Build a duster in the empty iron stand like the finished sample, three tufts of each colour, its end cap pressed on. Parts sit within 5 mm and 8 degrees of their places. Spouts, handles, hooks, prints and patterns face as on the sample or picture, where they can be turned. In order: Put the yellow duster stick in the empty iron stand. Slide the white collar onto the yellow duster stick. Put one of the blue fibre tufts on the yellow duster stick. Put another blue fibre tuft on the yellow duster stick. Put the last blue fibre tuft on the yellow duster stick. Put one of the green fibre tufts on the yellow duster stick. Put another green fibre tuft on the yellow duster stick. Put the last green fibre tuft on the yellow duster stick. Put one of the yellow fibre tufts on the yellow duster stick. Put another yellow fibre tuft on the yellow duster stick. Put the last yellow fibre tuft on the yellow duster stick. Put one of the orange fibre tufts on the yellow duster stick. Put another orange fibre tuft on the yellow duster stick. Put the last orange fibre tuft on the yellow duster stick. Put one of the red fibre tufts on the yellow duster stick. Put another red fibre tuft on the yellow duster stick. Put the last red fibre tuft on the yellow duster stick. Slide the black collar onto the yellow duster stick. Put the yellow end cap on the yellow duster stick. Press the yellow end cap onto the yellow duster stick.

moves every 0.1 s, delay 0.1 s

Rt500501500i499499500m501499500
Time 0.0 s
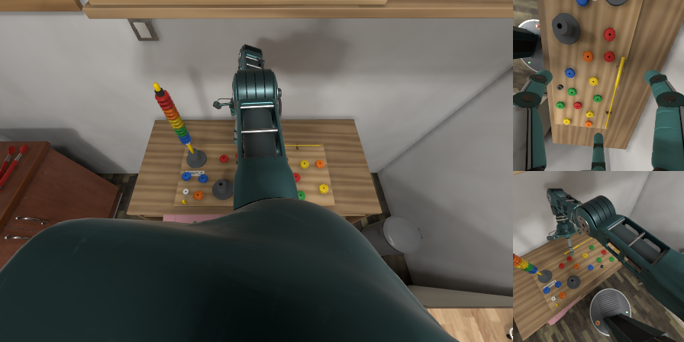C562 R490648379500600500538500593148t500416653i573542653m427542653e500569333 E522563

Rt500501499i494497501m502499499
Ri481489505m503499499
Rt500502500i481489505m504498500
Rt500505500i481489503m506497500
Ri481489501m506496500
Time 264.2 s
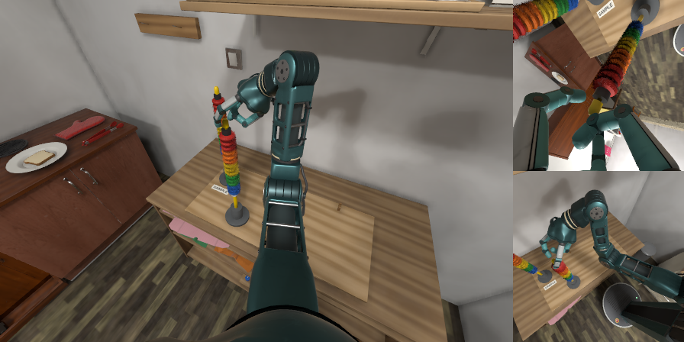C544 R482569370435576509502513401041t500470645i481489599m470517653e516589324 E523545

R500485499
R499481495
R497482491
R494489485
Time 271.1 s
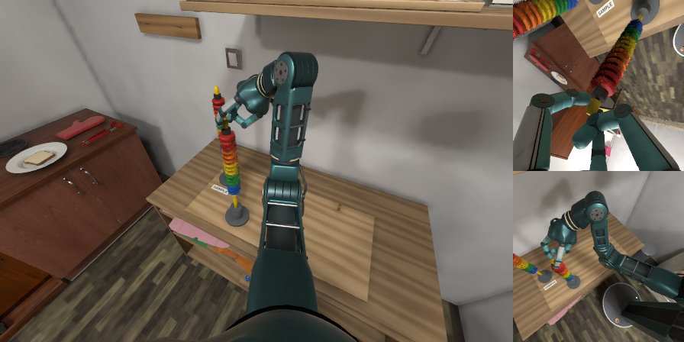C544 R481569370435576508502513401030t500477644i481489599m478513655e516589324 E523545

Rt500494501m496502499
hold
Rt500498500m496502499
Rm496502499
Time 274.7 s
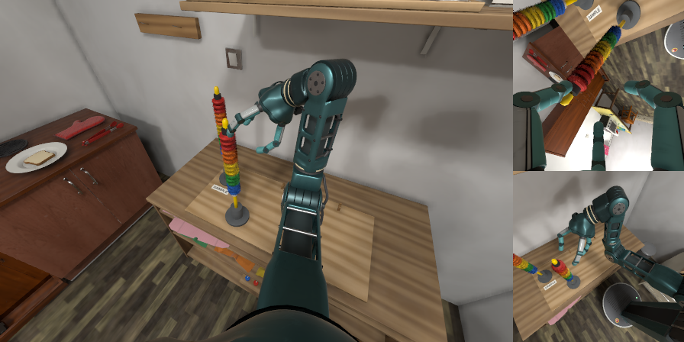C544 R495569359435576508502513401090t500447652i546526652m454527653e528592320 E523545

R512503501501504501500
R521506502502506502500
R527508503502507503500
R530509503502508503500
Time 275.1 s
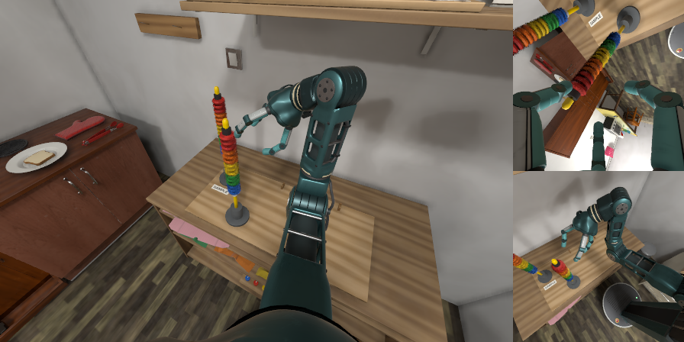C544 R501571360434574514496515401090t500447652i546526652m454527653e531594318 E523545

R528508503502508502500
R522506502502507502500
R514504501502504502500
R507502500501502501500
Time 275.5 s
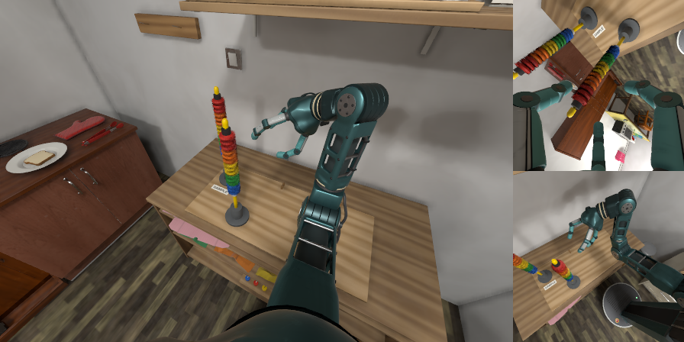C544 R511574361434571523485517403090t500447652i546526652m454527653e538599313 E523545

hold
hold
hold
hold
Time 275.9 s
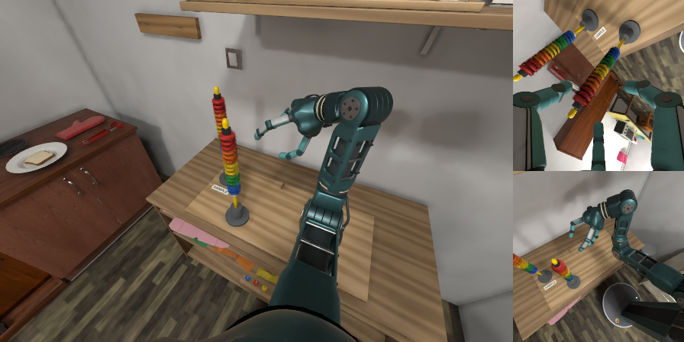C544 R512574361434571524484518403090t500447652i546526652m454527653e539600312 E523545

hold
hold
hold
hold
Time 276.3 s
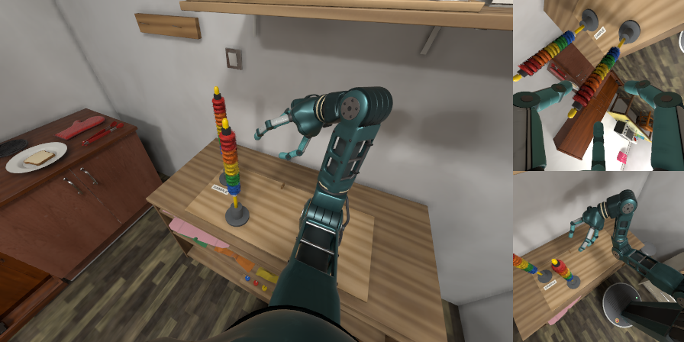C544 R512574361434571524484517403090t500447652i546526652m454527653e539600312 E523545

hold
